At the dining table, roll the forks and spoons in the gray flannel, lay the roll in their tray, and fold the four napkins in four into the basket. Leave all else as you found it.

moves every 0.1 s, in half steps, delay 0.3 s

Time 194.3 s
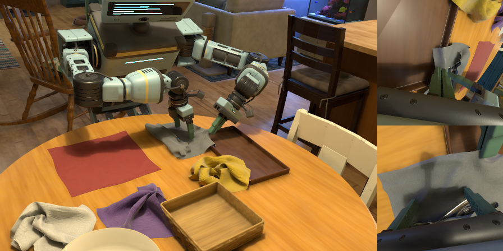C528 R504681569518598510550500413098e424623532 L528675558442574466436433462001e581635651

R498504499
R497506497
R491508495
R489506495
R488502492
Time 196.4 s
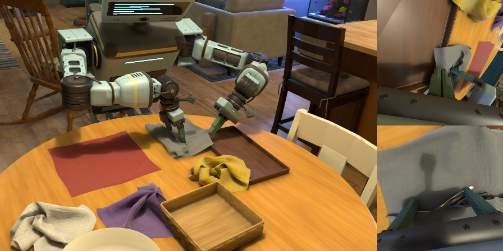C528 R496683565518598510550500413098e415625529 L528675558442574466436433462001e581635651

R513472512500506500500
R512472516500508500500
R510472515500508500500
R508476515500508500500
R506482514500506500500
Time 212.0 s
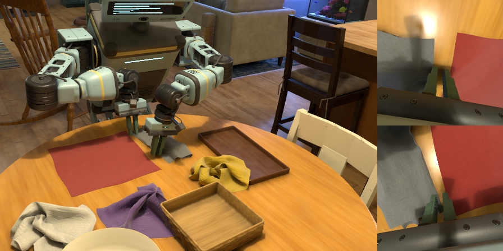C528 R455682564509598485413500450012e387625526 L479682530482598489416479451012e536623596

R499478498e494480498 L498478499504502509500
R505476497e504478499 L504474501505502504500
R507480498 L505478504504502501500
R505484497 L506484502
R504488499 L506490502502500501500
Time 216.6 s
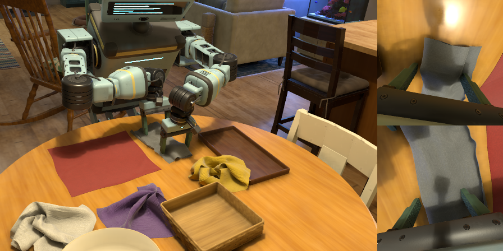C528 R477683573509598485414500449085e415624529 L496683541491599515414500450090e540622599

R500500500500500500496 L500500500500500500496
hold
R500500500500500500496 L500500500500500500496
hold
R500500500500500500496 L500500500500500500496
hold
R500500500500500500496 L500500500500500500496
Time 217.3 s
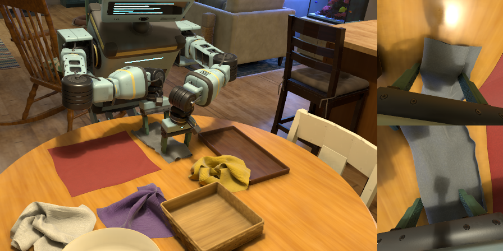C528 R477683573509598485414500449076e415624529 L496683541491599515414500450082e540622599

hold
R500500500500500500496 L500500500500500500496
hold
R500500500500500500496 L500500500500500500496
hold
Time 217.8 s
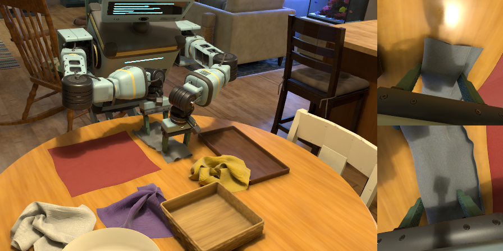C528 R477683573509598485414500449069e415624529 L496683541491599515414500450074e540622599

R500500500500500500496 L500500500500500500496
hold
R500500500500500500496 L500500500500500500496
hold
R500500500500500500496 L500500500500500500496
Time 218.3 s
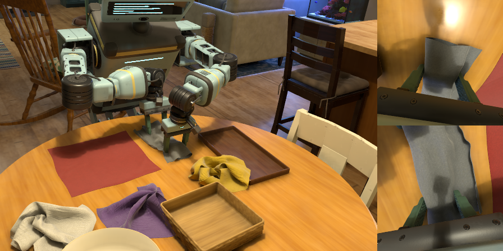C528 R477683573509598485414500450057e415624529 L496683541491599515414500450063e540622599

hold
R500500500500500500497 L500500500500500500496
hold
L500500500500500500496
hold
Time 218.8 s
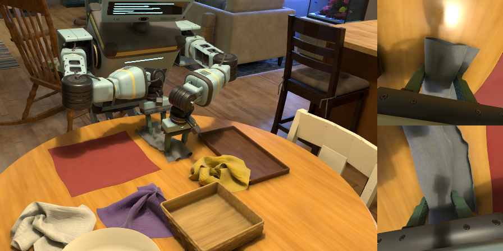C528 R477683573509598485414500450049e415624529 L496683541491599515414500450055e540622599

hold
hold
R500500500500500500503
hold
hold
R500500500500500500497
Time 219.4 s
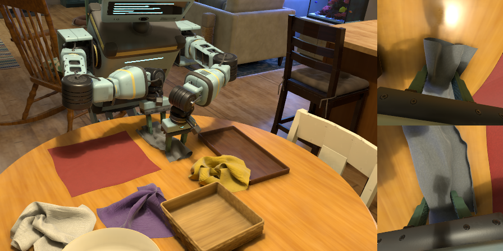C528 R477683573509598485414500450046e415624529 L496683541491599515414500450047e540622599

hold
hold
R500500500500500500496 L500500500500500500496
hold
R500500500500500500496
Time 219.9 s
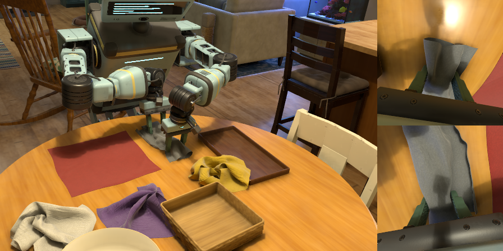C528 R477683573509598485414500450046e415624529 L496683541491599515414500450047e540622599

hold
hold
L500500500500500500496
L500500500500500500496
L500500500500500500496
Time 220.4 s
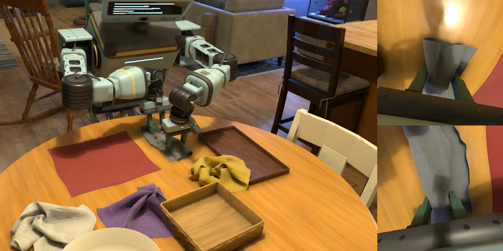C528 R477683573509598485414500450038e415624529 L496683541491599515414500450045e540622599

hold
hold
hold
hold
hold
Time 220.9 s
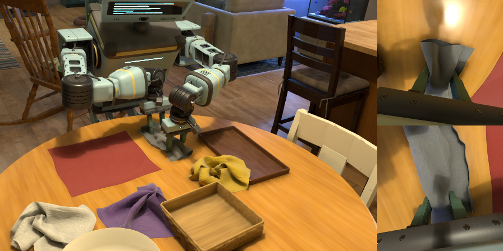C528 R477683573509598485414500450038e415624529 L496683541491599515414500450041e540622599

hold
R500502500500500500496
hold
R500500500500500500497
hold
hold
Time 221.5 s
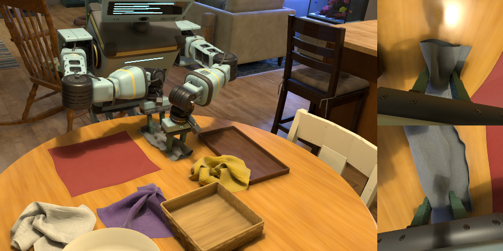C528 R477683573509598485414500450035e415624529 L496683541491599514414500450039e540621599

hold
hold
R500500500501500498497
hold
R500500500500502500497
hold
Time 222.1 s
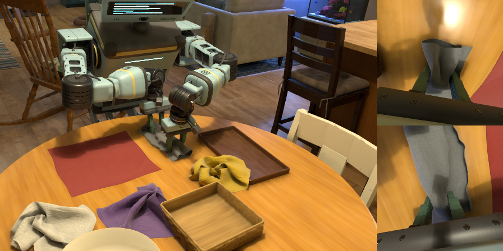C528 R477683573508598485414500449032e415624529 L495683541491599514414500450039e540621599

hold
R500502500500500500497
hold
hold
R500496500 L500498500
